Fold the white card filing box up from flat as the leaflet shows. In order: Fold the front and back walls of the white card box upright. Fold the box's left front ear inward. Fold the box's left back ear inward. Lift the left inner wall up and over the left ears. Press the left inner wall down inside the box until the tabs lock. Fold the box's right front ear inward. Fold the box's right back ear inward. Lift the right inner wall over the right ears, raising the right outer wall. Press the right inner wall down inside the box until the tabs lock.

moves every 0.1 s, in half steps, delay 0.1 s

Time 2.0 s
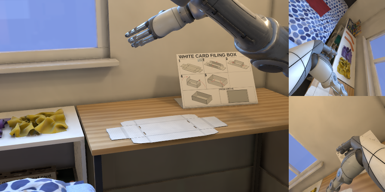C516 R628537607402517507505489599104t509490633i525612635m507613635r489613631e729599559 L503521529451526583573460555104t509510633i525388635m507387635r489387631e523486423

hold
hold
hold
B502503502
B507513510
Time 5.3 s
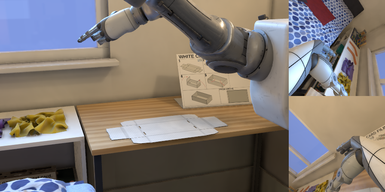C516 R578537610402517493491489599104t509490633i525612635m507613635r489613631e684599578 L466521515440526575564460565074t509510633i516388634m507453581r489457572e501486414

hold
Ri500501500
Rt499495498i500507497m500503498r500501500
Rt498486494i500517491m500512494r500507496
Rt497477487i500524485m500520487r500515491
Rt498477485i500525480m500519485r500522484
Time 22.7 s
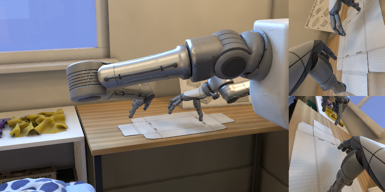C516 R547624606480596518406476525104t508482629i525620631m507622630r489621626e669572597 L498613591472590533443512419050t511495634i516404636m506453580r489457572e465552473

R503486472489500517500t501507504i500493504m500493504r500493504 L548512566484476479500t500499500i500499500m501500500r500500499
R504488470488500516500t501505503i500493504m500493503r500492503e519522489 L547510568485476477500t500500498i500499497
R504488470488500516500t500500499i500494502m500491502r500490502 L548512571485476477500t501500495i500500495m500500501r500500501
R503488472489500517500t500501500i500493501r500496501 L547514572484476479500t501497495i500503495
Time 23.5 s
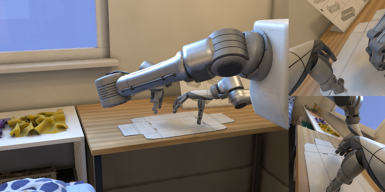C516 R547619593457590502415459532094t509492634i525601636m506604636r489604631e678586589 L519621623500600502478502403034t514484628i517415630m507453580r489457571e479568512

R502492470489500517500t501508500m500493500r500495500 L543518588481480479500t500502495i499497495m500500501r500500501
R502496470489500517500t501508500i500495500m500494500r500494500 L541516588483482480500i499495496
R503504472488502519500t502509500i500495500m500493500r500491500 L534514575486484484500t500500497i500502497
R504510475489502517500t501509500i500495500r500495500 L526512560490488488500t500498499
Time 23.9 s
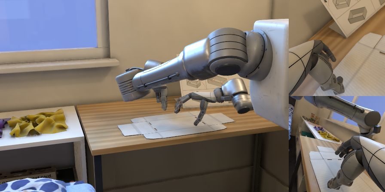C516 R547618587446584495420452536075t511504634i525595635m506596636r489596631e681595582 L528625641516598488491489401031t514482623i516417624m507453580r489457571e494569534

R502508483493500510500t501507500i500495500m500495500r500495500 L513506533496494494500t500498501
Rt500502500i500496500m500496500 Lt500492500i501508498m500500498r500500498
Rt500499500i500499500m500499500 Lt500500499i500500501m500500501r501500500
Rt500510499i500493500m500496499 Lt500500499i500501500m500500501r501500500
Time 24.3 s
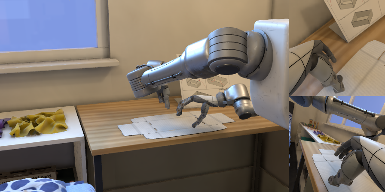C516 R547619584441581491424448539062t512511634i525589635m506590636r489589631e683602576 L531626647521597485494486401023t515477622i517423623m507453579r489457570e503569542

Rt500500499i500499500m500499500 L501498498t500502500i500496501m500500501r500500501
Rt500502500i500499500m500498500 Li500498500
R500506496t499497500i500503500m500501500 L497504492500498500500
R495518488500498500500 L490516484e495504493
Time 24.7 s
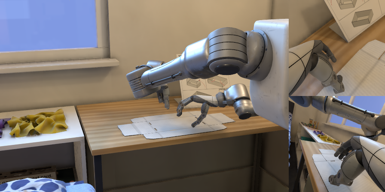C516 R547619584441581491424448539057t513514634i525587635m506588635r489589631e683602576 L531627647521597485494486401027t515479622i517420623m507453580r489457571e503569542

R493526483 L487522480500498500500
R494526486500498500500 L489524481499498502500
R497522492 L493522487499498502500
R500516496500498500500 L496518494500498500500
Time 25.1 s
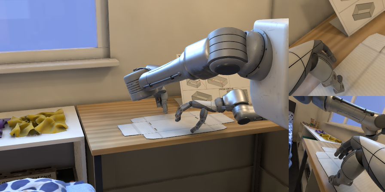C516 R545625581442581490423449538059t512513634i525589635m506589635r489589631e681605573 L528632644521597485496485401027t515479622i517420623m507453580r489457571e500570539

R502512496 L498514495
R501510498 L500510496500498500500
R501506498 L500506496
hold
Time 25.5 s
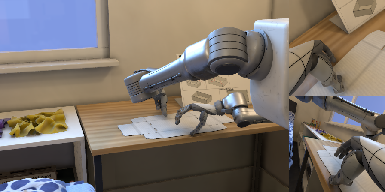C516 R545627581442581490423449537058t513514634i525589635m506589635r489589631e681606571 L528634643521597486497486401027t515479622i517420623m507453580r489457571e501572538

hold
Rt500498500
hold
R499500502t500497500 L501504494i499499502
R497498510 L504502487
R496498513 L506502483
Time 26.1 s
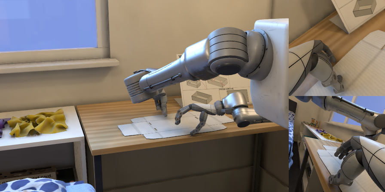C516 R545627581442581490422449537058t513514634i525589635m506589635r489589631e681606572 L528634643521597486497486401027t515479622i517419623m507453580r489457571e501572538

R497498510t499497500 L505504485
R498498508 L504504487
R498500508t500498501 L504504487
R499500511 L507506486
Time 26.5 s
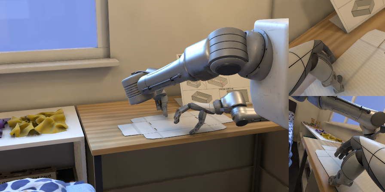C516 R544627583442581489423449537061t512512634i525589635m506589635r489589631e680604573 L528634641521597486497487401028t515479622i516416624m507453580r489457571e499573536

R498502513 L507506486i500504500
Rt500501500 L506508487i500507500
R501504512t500503500 Li501510499
Rt501504500 Li501512499
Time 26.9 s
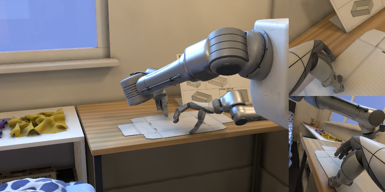C516 R543627584442581489423450538063t512509634i525589635m506589635r489589631e679604574 L529633639521597487498487401031t515479622i515411625m507453580r489457571e498573535

Rt501505500 Li502514498
Rt501506500 Li502515498
Li502516498
Rt501507500 Li502517497
Rt501508499 Li503518497
Li503519496
Rt502509499 Li503520496
Li503521495
Rt502510500 L508508488497502501500i503522495
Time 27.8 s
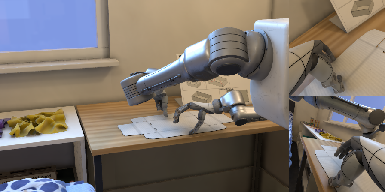C516 R543627584442581488423450539063t512510633i525589635m506589635r489589631e679604574 L529634640521597487498487401030t515479622i516413624m507453580r489457571e498574535

R499498515t502511500 L508506484507502504500i504523494
R499492520 L509502478515502505500i504524494
R499492520t502513500 L512500477519502507500i504526493
R499492515t503517500 L512502479519502507500i505529492
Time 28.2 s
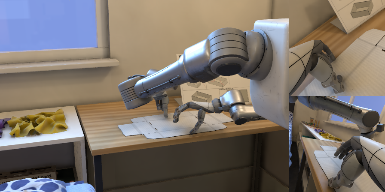C516 R543626585442581488423451540068t511504634i525589635m506589635r489589631e679603574 L529633639517599497499498400031t515479622i515410625m507453580r489457571e495577529

R500490513t503520500 L512504481520504505500i505531490
R502490514t504523500 L511502483520504505500i506532489
R502488514t504526499 L511500483517502506500t500494500i504523496m500500499r500500499
R499486515t505528499 L511500483515502505500t501482496i505529492m500500496r500500497
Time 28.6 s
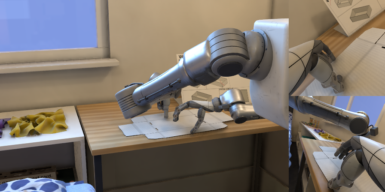C516 R543625585442581488423451540069t511503634i525589635m506589635r489589631e679603575 L529633638512599512499512401030t515478622i515410626m507453580r489457571e494583523

R498486517t505529498 L511498483512504504500t502472491i507539486
R498486517t505528497 L511494483t501479493m500500497r500500497
R499484520t505530497 L511492483493504496500t497518504i502513496m500500503r500500503
R498484521t505530497 L511488483483504494500i502515495r500500503
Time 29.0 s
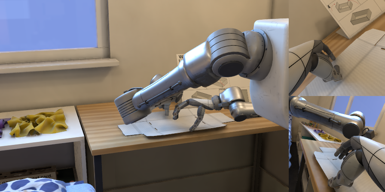C516 R543623586442581488423451540065t512508634i525589635m506589635r489589631e679601576 L529631638511598516498516401012t519458618i515407627m507453577r489457569e493584521

R497486523t505530496 L511488483481504493500t496521504i503518494e487464518
R499486520 L511488483485502495500i505528494e488468514
R499486520t504520496 L510492480490502497500i505533493e492482507
R496490521t503515497 L511496479i506537492
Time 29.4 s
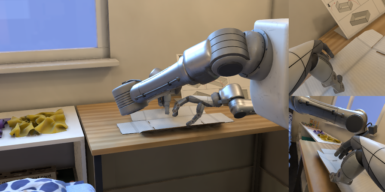C516 R543620587442581488423450539050t514522633i525589635m506589635r489589631e679599578 L530627636514599507499507400037t515479622i514398624m507453580r489457571e491578524

R496494522t501507499 L510502476i506539491
R496490509t497484503 L504488487i499498502
R501490503t496480503 Li497487506
Rt497484502 Li497486506
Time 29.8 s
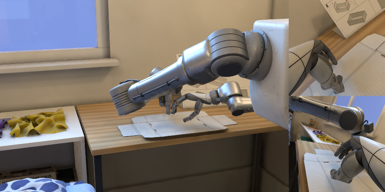C516 R541619591442581490422449537048t514525633i525589635m506589635r489589631e678597581 L531627632515599505498506400022t515480622i518430620m507453580r489457571e490578522

Li499493502
hold
R501500494 L501498503498500499500
R504500475 L495504520490502497500
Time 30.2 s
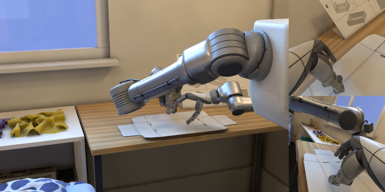C516 R542618591442581490423449537059t512514634i525589635m506589635r489589631e678597581 L531627633515599505498505400027t515480622i517419623m507453580r489457571e490578522

R508502457499502502500e504524479 L490510538480506495500
R510504449499504502500 L492516538479506494500
R510508449502504501500 L496522527482504496500
R506514452 L499524511486504497500
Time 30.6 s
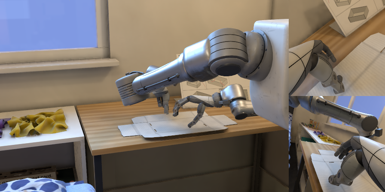C516 R543620581441580491424448539059t512514634i525589635m506589635r489589631e679604574 L529631640519598490494491401027t515480622i517419623m507453580r489457571e495572534

R505522458500502500500 L500518500490502497500
R505524471 L501512498
R503524486500502500500 L501506498498500499500
R502520496
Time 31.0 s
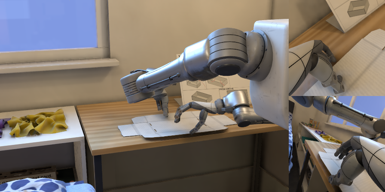C516 R544624575441580492424448540059t512514634i525589635m506589635r489589631e680609568 L529634640521597485492486401027t515480622i517419623m507453580r489457571e498572536

R500514500 L502500496
R500506504 L504500493
R499500506 L504500491
R498498508 L504500487i500500501
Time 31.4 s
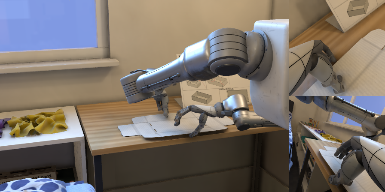C516 R544627576441580492424448540059t512514634i525589635m506589635r489589631e679611566 L529634639521597484492486401027t515479622i517419623m507453580r489457571e497572536

R497498510 L504498487
R500498509 L504500487
R501498507 L504500488
L503500490i500501500
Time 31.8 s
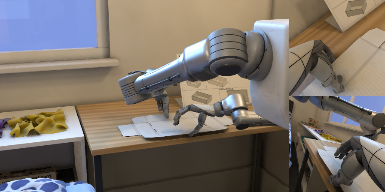C516 R543627578441580492424448540060t512513634i525589635m506589635r489589631e679610567 L530634637521597485492486401028t515479622i516418624m507453580r489457571e496572534

hold
Li500504500
Li500505500
Rt500502499
R502492501504500502500 L504496493497500501500i501506499
R503484504508500502500 L504488491i501506499
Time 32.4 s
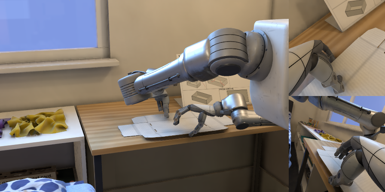C516 R543627578441580492425448540061t512512634i525589635m506589635r489589631e679610567 L530634636521597485492486401029t515479622i516416624m507453580r489457571e496573533

R503480504512500504500 L506482492496500498500i501507499
R503480499513500504500 L504480493496500498500
R502482496516500504500 L504480491494500499500
R501482498518500504500t500501501 L504480491494500499500i500501500
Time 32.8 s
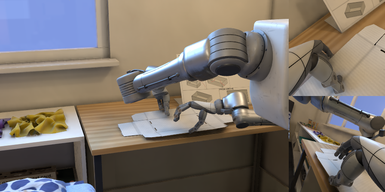C516 R543623579439579499426443536060t512512633i525589635m506589635r489589631e679610566 L531631635521596482493483402026t515479622i517422623m507453580r489457571e495571533

R502484501517500506500t500502501 L504482493i500501500
R501484503517500506500t501504501 L504484493496502498500i500501499
R500484504514500503500t501506500 L504484491
R501486507510498503500t501507500 L505486489497500501500i500503499
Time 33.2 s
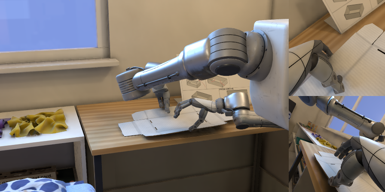C516 R543620579436577509428437529063t512509634i525589635m506589635r489589631e679613563 L531627634522595479492480402028t515480622i516418624m507453580r489457571e494569534

R500486509t501507500 L504488488
R499486511t501508500 L504488488498500499500
R498486513 L506488487i501507499
R500488513t502509499 L507488486m500501499
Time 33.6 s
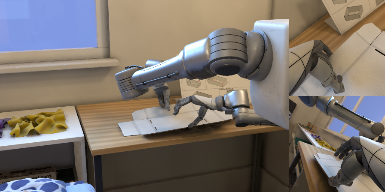C516 R542617580436576510428436528063t512510634i525589635m506589635r489589631e679612565 L531624632522595478492479403030t515479622i516415624m507452581r489457571e493567534

R499488515 L506490483i501509498
R499488515t501509499 L506492483i502511497
Rt501507500 L504494488m500501499
L504498493i502512497
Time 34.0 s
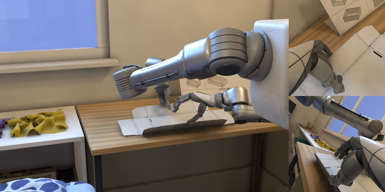C516 R542615582436576510429436527058t513515633i525589635m506589635r489589631e678610567 L532622630522595478492479403029t515479622i516415625m506453580r489457571e491567532

Li502512496
Rt500503500
Rt500502500 Li502512496
Rt500501500
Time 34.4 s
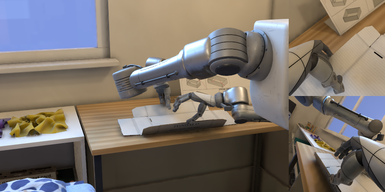C516 R542614582436576510428436527056t513516634i525589635m506589635r489589631e678610567 L532622630522595478492479403028t515480622i516417624m506454579r489457571e491567532

L504502493503502499500i502513495m501500501
R501500503506500501500t500500501e499498502 L504504491509506500500
R500500500510500503500t500499500e500504496 L504510488517510502500
R503502499512500504500t500499500 L503512486521512504500i502513495m500499501e486516471
R503504499514500503500t500498500 L504514484522512504500i502514495e485518468
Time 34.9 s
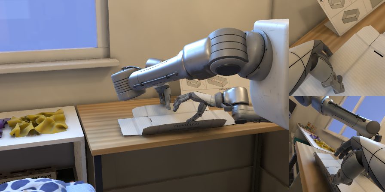C516 R542614582435575513429434525057t513516634i525589635m506589635r489589631e678611566 L532623630519597485488488402028t515480622i516417624m507454580r489457571e489569528

R502504501514500503500 L503514486523512503500
R502506501512500504500t499496500 L503518486523512503500i502514495m500499502
R501506503510500503500 L502516487522514504500
R501506503508500502500t499494501 L503514486522514504500
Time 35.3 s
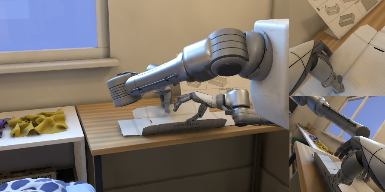C516 R542614581434572519430431520055t513518634i525589635m506589635r489589631e678612564 L532625629515599499481502402028t515480622i516418624m507454579r489457571e487572523

Rt499492501 L503516486523514503500i503515495m500498502
Rt498491501 L503516486521514502500
Rt498490500 L502510487514510503500
Rt498489500 Lm500498503
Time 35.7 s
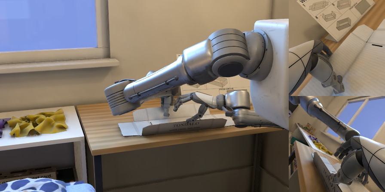C516 R542613581433572521431430518054t513518634i525589635m506589635r489589631e678613562 L531628628512598513472516405028t515480622i516418623m507453579r489457571e485577516

R501508507t498488500 L503502495i503516494
Rt498487500 Lm500498504
R502508505t498487500 L502502496499502497500
R503512495496500498500t498486500 L502508501485500495500i503516494
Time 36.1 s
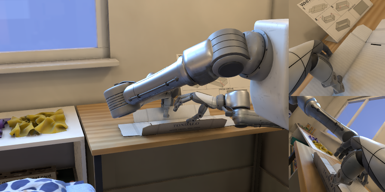C516 R542613580433572521431430518055t513517634i525589635m506589635r489589631e678613562 L531628628511598515471518406028t515480622i516418623m507453579r489457571e485578515

R504518484490502497500t498485500 L501514507470496492500
R505526480486504497500t498486500 L503514513469494491500i503517494
R505532480486502497500t498488500 L503514513470494492500m499498504
R508530479490500497500 L501514516475494492500
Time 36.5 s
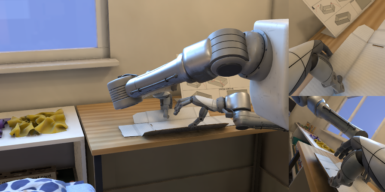C516 R543617576435574515430433526066t511507634i525589635m506589635r489589631e678615560 L531631630516599497475501403026t515480622i517421623m507453579r489457571e487573523

R510520476495498497500t499499500i500499500r500501500 L498512521479494494500i502512495
R510510471t501518499i500492499m500496499 L494504530482496496500i502508496
R509504473500500500500t501505500i500505500m500505500r500505500 L492494538486500497500i501505497m500499504
R507502486499504502500 L488490528t499502502i500500499
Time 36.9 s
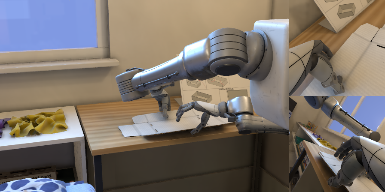C516 R544621571436576512429436528057t512513634i525584635m506587635r489590631e679617556 L530633635521596482478486403024t515480622i518428621m506452580r489457571e493570533

R504500500497506501500t500498500i500504500m500501501r500499500 L485490513499500502500t500498501i500501499
R504500506496510500500t500498500i500502500m500501500r499500500 L481490497504500506500t500502501i500497501
R502500510496512500500t500498500i500502500m500502500r500502500 L480490490507502508500t500499499i499498500
R502500510496512500500t499494500i500506500m500507500r500506500 L482492487509502509500t499503502i499494503m501500501
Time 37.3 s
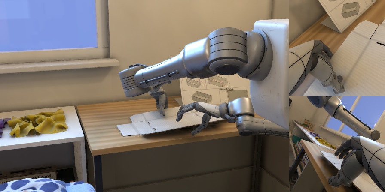C516 R545622572437576515431436535067t512509634i525593635m506593635r489593631e679620551 L526631637517597482478486403027t514481623i518424623m506452583r489457571e495567536

R502500510496512500500t500499500i500501500m500501500r500501500 L484494488509502509500t500501500i499497500
R502502510496514500500t500497500i500503500m500503500r500503500 L485494486507500508500t499503502i499493503m500500499
R502504510496514500500e487510480 L486496484506500510500t500500499i499497500m500500499e484494483
R500504509496514500500t499494500i500506500m500506500r500506500 L486500484506502510500t500502502i500494503m500500498
